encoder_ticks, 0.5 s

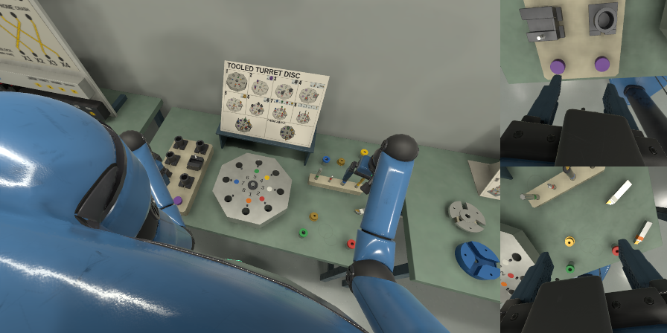R joints -10 24 95 0 -113 10, 573 -130 1076, 10 2 -99, 0 -100 -2, 94. L joints 58 4 109 0 -112 -57, 280 528 1002, 1 0 -100, 0 -100 0, 61. Torso joints 831. Base. Head 28 58. Camera 89 31 1742, 46 25 -85, 48 -88 0
1936,2321,3125,2049,766,2160,94,2703,2094,3285,2052,770,1395,61,831,0,0,2048,2372,2710

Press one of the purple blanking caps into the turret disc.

1936,2322,3124,2049,767,2160,94,2824,2123,3118,2047,903,1278,55,831,0,0,2048,2372,2711
